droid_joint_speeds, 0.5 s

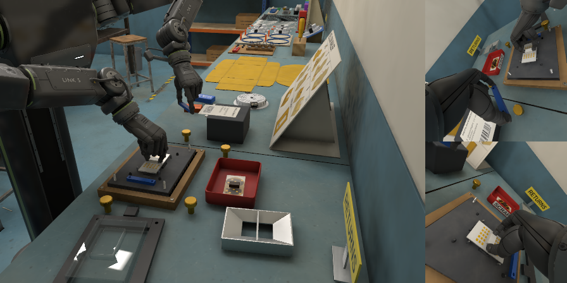R joints 87 36 -110 122 38 -68 88, 461 -56 52, 0 0 -100, 97 24 0, 11, tips 13 23 104, 13 54 105, 6 38 52, -9 35 47, -18 35 43. L joints 116 52 -130 133 51 -44 68, 435 129 117, 0 0 -100, -86 51 0, 43, tips 12 -1 104, 12 -76 105, 6 -38 53, -8 -36 47, -18 -35 43. Torso joints 662. Base. Camera 929 -600 473, -43 77 -47, 87 49 -1

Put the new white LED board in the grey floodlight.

[-0.02, 0.00, 0.00, -0.01, -0.02, 0.00, 0.01, 1.00, 0.000, 0.000, 0.000, 0.000, 0.000, 0.000, 0.000, 0.000, 0.000, 0.000, 0.000, 0.000, 0.000, 0.000, 0.000, 0.00, 0.00, 0.00, 0.00, 0.00, 0.00, 0.00, 0.65, 0.000, 0.000, 0.000, 0.000, 0.000, 0.000, 0.000, 0.000, 0.000, 0.000, 0.000, 0.000, 0.000, 0.000, 0.000, 0.000, 0.000, 0.000, 0.000]
